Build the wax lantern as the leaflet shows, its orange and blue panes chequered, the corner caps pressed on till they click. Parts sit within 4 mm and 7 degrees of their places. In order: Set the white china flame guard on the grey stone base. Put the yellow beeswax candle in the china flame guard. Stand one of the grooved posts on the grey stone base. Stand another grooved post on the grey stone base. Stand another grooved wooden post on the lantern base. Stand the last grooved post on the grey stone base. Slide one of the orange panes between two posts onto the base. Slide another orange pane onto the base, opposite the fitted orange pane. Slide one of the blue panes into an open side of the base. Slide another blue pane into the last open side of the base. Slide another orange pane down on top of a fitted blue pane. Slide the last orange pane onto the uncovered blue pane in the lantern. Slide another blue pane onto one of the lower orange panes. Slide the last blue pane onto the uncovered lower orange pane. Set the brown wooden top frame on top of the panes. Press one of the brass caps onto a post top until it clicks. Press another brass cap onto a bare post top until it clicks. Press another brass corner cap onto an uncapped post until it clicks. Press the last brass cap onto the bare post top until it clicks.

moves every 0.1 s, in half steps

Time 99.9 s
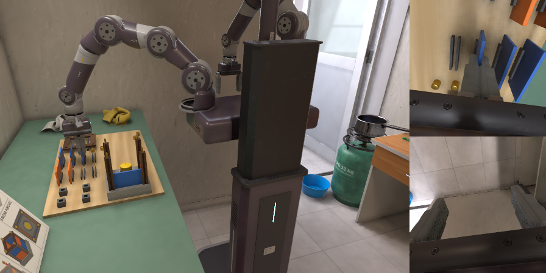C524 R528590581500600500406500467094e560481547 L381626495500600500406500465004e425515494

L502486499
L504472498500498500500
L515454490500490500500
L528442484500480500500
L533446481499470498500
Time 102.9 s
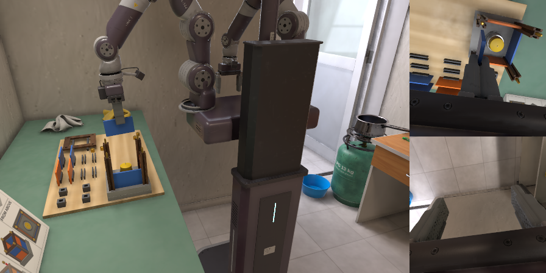C524 R528590581500600500406500467094e560481547 L431583466506600502535500406004e473477484

hold
L503504501
L503512501
L504520503
L504522503501500502500
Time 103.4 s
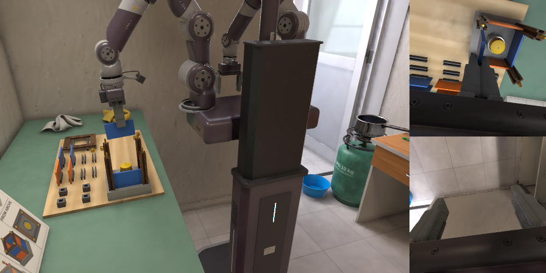C524 R528590581500600500406500467094e560481547 L431587467506600502535500406004e471478484

L504520500
L504514500
L503508501
L500502500
L497500499
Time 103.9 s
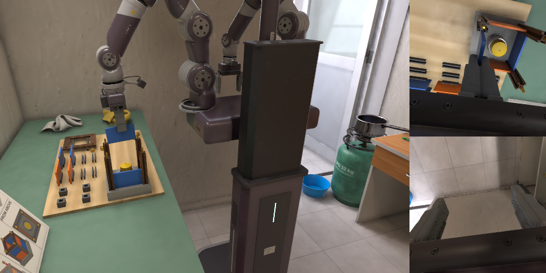C524 R528590581500600500406500467094e560481547 L431590467505600502535500406004e469479483

L497500499498500501500
L502504499496500506500
L505506502496500511500
L505502502
L504498500499500503500
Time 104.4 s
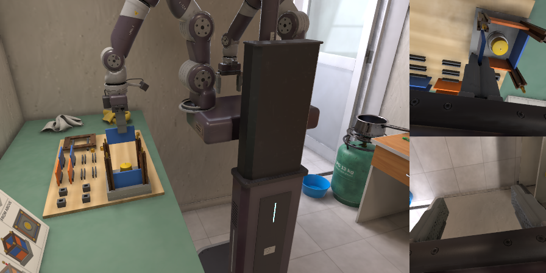C524 R528590581500600500406500467094e560481547 L431591467500600500535500406004e470479483

hold
hold
L503508501
L505522502
L505540502
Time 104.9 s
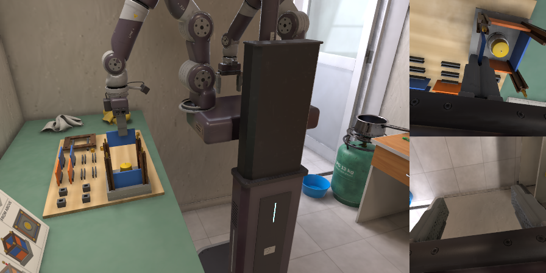C524 R528590581500600500406500467094e560481547 L432595467500600500535500406004e468480482

L503556501
L500566500
L500572500
L503566501
L503556501
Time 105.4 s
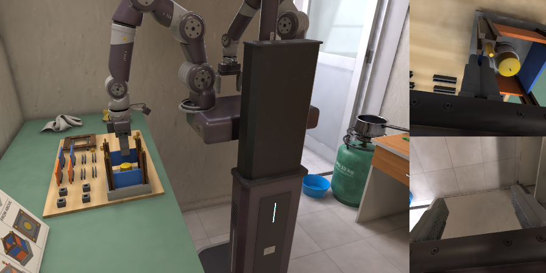C524 R527590581500600500406500467094e560481547 L432612467501600500535500406004e454490477

L503540501
L503524501
hold
hold
L503502501
hold
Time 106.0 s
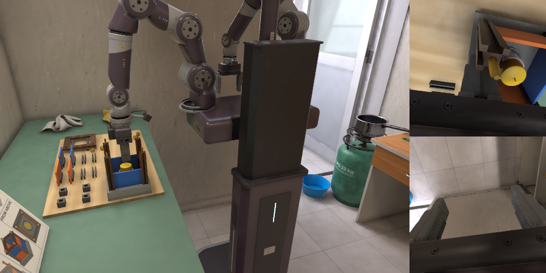C524 R528590581500600500406500467094e560481547 L432618467500600500535500406004e450495475

L504502500500500500513
hold
L503500501
hold
hold
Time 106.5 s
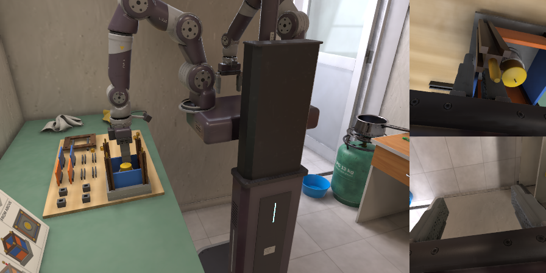C524 R527590581500600500406500467094e560481547 L432618467500600500535500406017e450495475

L503486501
L502470499501502502500
L502450499500512500500
L500432500500522500500
L498428501500530500500
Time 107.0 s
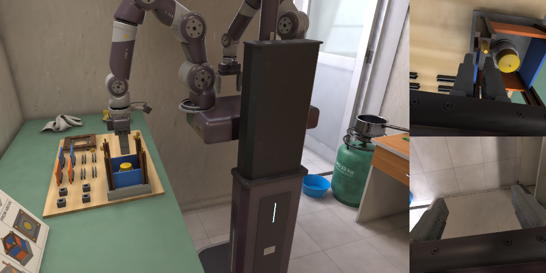C524 R528590581500600500406500467094e560481547 L432608467500600500526500404017e458487478

L496430500500536500500
L488442499502538499500
L478452500502538499500
L466464499499536498500
L459474498500536500500
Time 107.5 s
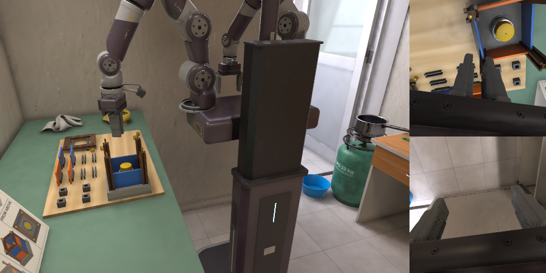C524 R528590581500600500406500467094e560481547 L426593467500600500491500400017e465481482

L453488499500536500500
L444498499500536500500
L435506499500536500500
L429512497501536502500
L428516498501536502500
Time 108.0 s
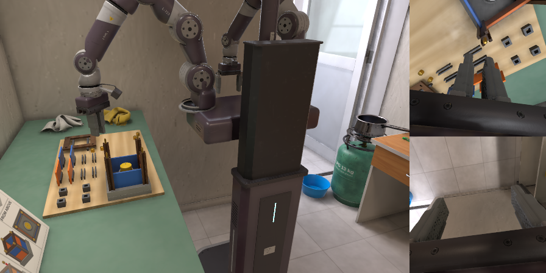C524 R528590581500600500406500467094e560481547 L410593466501600500458501409017e454486480

L428518498499536503500
L430518499499536503500
L435522499501536502503
L443528497501536502500
L450534498499536503500
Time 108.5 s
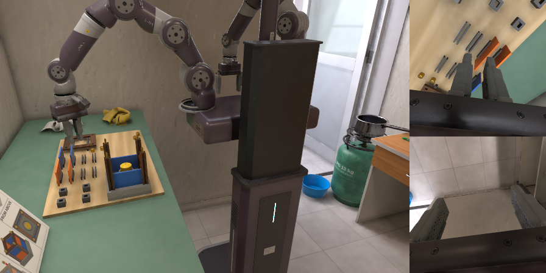C524 R528590581500600500406500467094e560481547 L391600465501600500429501430020e440496478

L460544500499536503500
L470550499501536502500
L479556499501536502500
L487558500499534503500
L495546498499526503500
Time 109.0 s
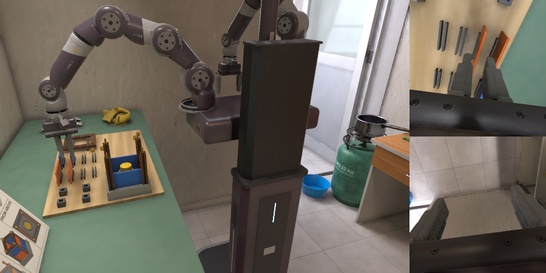C524 R528590581500600500406500467094e561481547 L382614465501600500409501458020e430509477

L502532499501516502500
L502516499501508502500
hold
hold
hold
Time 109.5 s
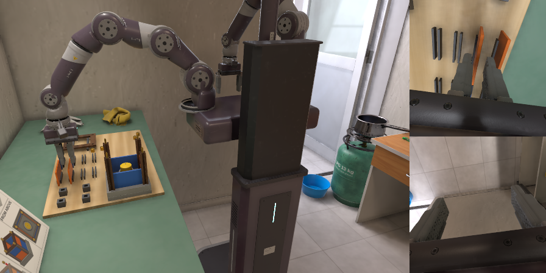C524 R528590581500600500406500467094e561481547 L382619465500600500406500466020e428512476

L503510501
L503524501
L503530501
L503528501
L502514499
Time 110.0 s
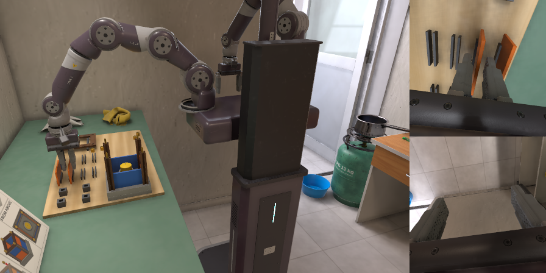C524 R527590581500600500406500467094e560481547 L382626465500600501406500465020e426516476

hold
hold
L503498501498500501480
hold
hold
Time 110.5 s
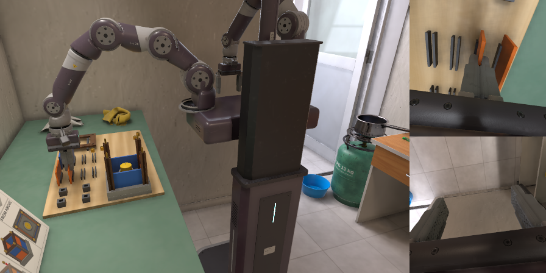C524 R528590581500600500406500467094e560481547 L382626465500600500406500465004e426516476

hold
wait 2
L502486499
L504472498500498500500
L517454494500490500500
L530442489500480500500
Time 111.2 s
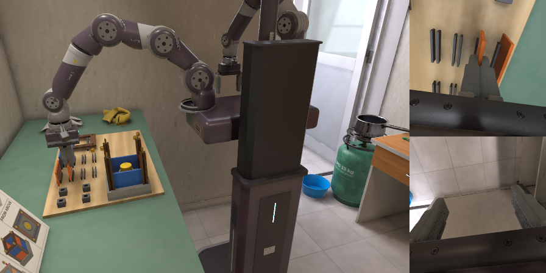C524 R527590581500600500406500467094e560481547 L383620464500600500407500462004e429512476

L538448486499472498500
L539460485501466497500
L541466484501464497500
L545464482499464498500
L550460480498462496500
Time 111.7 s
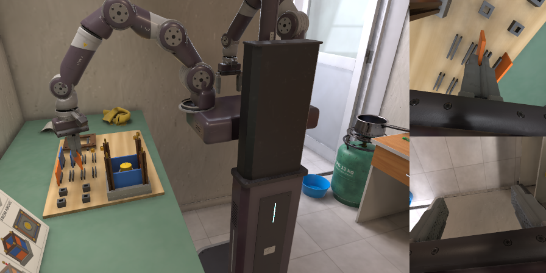C524 R527590581500600500406500467094e560481547 L393610461500600500421500438004e438500475

L556460479500464496500
L558460478499464498500
L556460477499464498500
L556458477498464496500
L555458480498462496500
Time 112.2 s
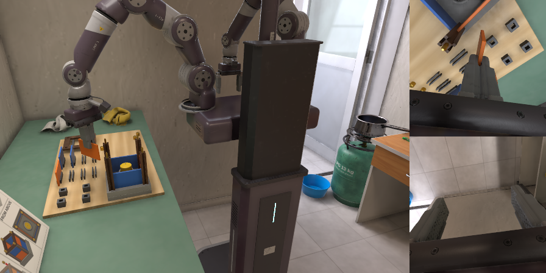C524 R528590581500600500406500467094e560481547 L409598454502600500451501413004e451490474

L555460480499464498500
L556460479501464497500
L556458479501464497500
L556458477499464498500
L554460478498462496500
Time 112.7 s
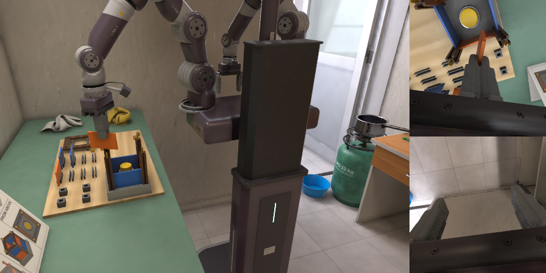C524 R528590581500600500406500467094e560481547 L424587448503600501484501401004e464482475

L553464481498462496500
L547470481499464498500
L543476483499464498500
L541484484498464496500
L538496486500466496500
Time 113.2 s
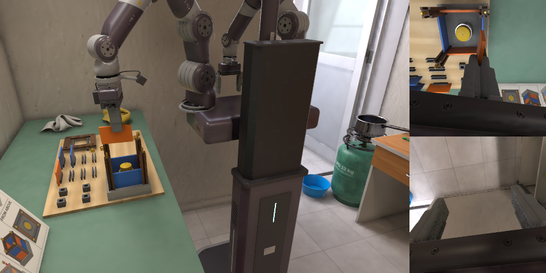C524 R528590581500600500406500467094e560481547 L437580444505600501519500402004e474478477

L527508491499472498500
L515516495500478500500
L508512498500488500500
hold
hold
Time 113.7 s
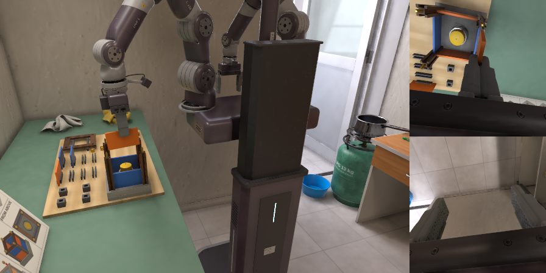C524 R528590581500600500406500467094e560481547 L440583442505600502535500406004e474479475

hold
hold
hold
L501498502
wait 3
L503506501
L504512503
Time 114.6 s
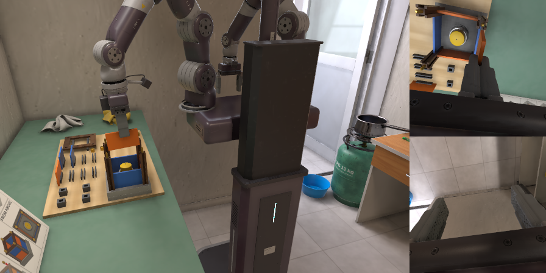C524 R528590581500600500406500467094e560481547 L440584442505600502535500406004e474479475

L504518503
L503522501
L503520501
L503514501
L503508501
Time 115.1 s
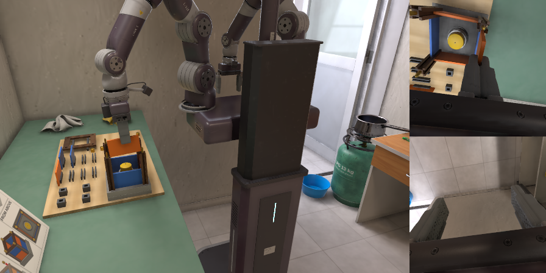C524 R528590581500600500406500467094e560481547 L441589443505600502535500406004e471481473

L502504499
L499500498
L497500499499500503500
L501504502496500506500
L505506502495500509500
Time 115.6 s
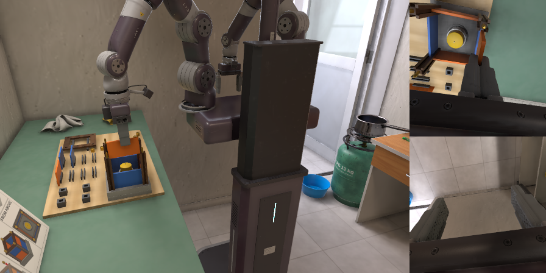C524 R528590581500600500406500467094e560481547 L440591442502600501535500406004e471481473

L505502502497498508500
hold
hold
hold
hold
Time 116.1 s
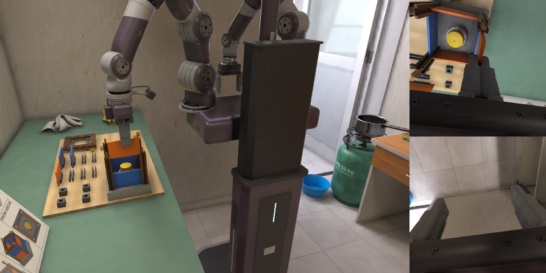C524 R528590581500600500406500467094e560481547 L441591442500600500536500407004e472481473

L503510501
L504526503
L504544503
L503554501
L503544501
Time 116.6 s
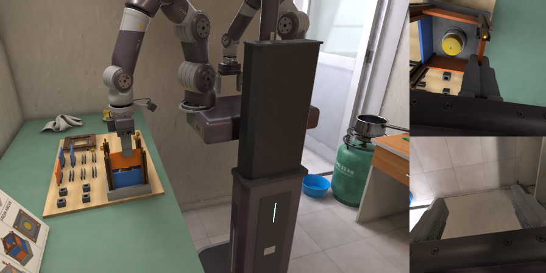C524 R528590581500600500406500467094e560481547 L441602443500600500536500407004e468485468

L503528501
L503512501
hold
hold
L501500502
L501500502500502500513
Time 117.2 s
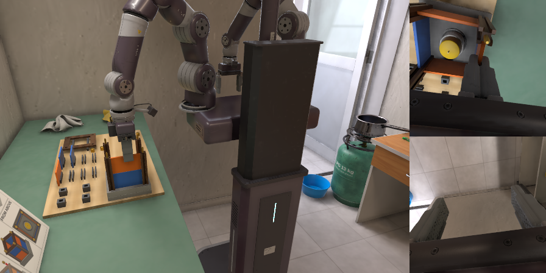C524 R528590581500600500406500467094e560481547 L441604443500600500536500407004e466487467

hold
hold
hold
L503496501
L503484501
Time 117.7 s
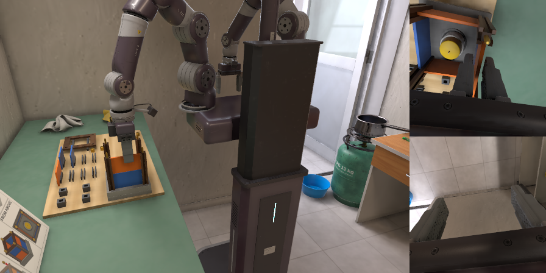C524 R528590581500600500406500467094e560481547 L441604443500600500535500406017e466487467

L500470500500502500500
L496454502500512500500
L493444504500524500500
L481454507500532500500
L470470511500536500500
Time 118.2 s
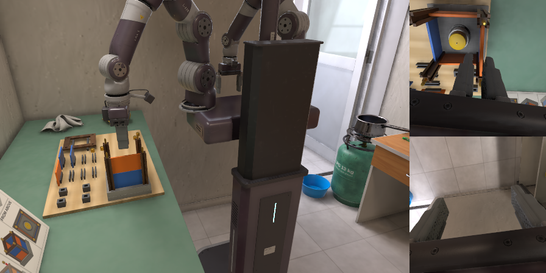C524 R528590581500600500406500467094e560481547 L438592444500600499516499401017e470482472

L459486511500538500500
L453498514502538499500
L448510517502536499500
L442518518501536502500
L438524519501538502500
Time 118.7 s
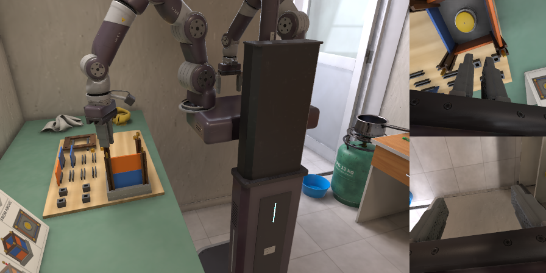C524 R528590581500600500406500467094e560481547 L423594448501600500480500402017e462485472

L435526521499538503500
L435528521499536503500
L434528519501536502500
L434526519501536502500
L435528521501538502500
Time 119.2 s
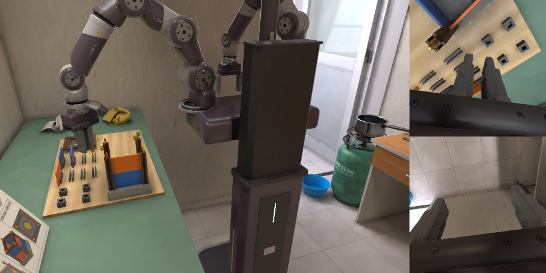C524 R528590581500600500406500467094e560481547 L404602453501600500447500415017e448493472

L435528521501538502500
L434528519499538503503
L434526519499536503500
L436526520501536502500
L442526518501538502500
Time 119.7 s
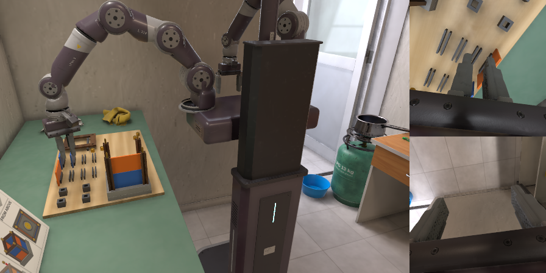C524 R528590581500600500406500467094e560481547 L385610458501600500420501440020e434504474

L445526516501538502500
L451526513501534502500
L459528511499528503500
L470526508500520504500
L483522506501514502500
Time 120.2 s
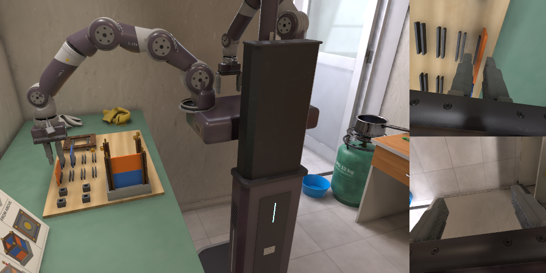C524 R527590581500600500406500467094e561481547 L374618462500600500407500464020e426516475

L492512502
hold
hold
hold
hold
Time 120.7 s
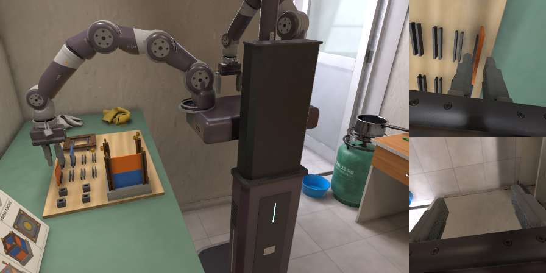C524 R528590581500600500406500467094e561481547 L373619462500600500406500465020e425518475

L503512501
L503526501
L503530501
L503528501
L502516499
